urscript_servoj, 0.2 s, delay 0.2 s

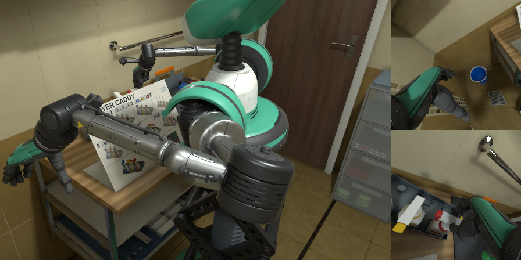R joints 75 68 -74 107 47 -86 84, 521 -362 183, -1 1 -100, 71 -70 -1, 14, tips 15 32 124, 24 60 125, 7 63 125, -10 42 57, -22 41 52. L joints 75 132 -56 132 109 -59 6, 301 438 335, -1 0 -100, -100 0 1, 96, tips 15 12 123, 21 -106 124, 4 -106 125, -12 -107 122, -28 -104 102. Torso joints 296. Base. Camera -162 834 797, 27 -81 -52, -94 -34 4
servoj([1.3058, 1.1894, -1.2830, 1.8732, 0.8165, -1.4992, 1.4659]) # right
rq_move(217) # right
set_thumb([0.015, 0.032, 0.124]) # right
set_index([0.024, 0.060, 0.125]) # right
set_middle([0.007, 0.063, 0.125]) # right
set_ring([-0.010, 0.042, 0.057]) # right
set_little([-0.022, 0.041, 0.052]) # right
servoj([1.3037, 2.2986, -0.9781, 2.3069, 1.8968, -1.0223, 0.1050]) # left
rq_move(0) # left
set_thumb([0.015, 0.012, 0.123]) # left
set_index([0.021, -0.106, 0.124]) # left
set_middle([0.004, -0.106, 0.125]) # left
set_ring([-0.012, -0.107, 0.122]) # left
set_little([-0.028, -0.104, 0.102]) # left
set_torso([0.296])
set_base([0.000, 0.000, 0.0000])

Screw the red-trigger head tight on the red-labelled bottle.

servoj([1.3353, 0.9319, -1.2710, 1.6302, 0.8158, -1.9577, 2.0020]) # right
rq_move(255) # right
set_thumb([0.018, 0.058, 0.113]) # right
set_index([0.022, 0.048, 0.121]) # right
set_middle([0.006, 0.049, 0.119]) # right
set_ring([-0.010, 0.042, 0.056]) # right
set_little([-0.021, 0.041, 0.052]) # right
servoj([1.3060, 2.3006, -0.9753, 2.3076, 1.9001, -1.0250, 0.1044]) # left
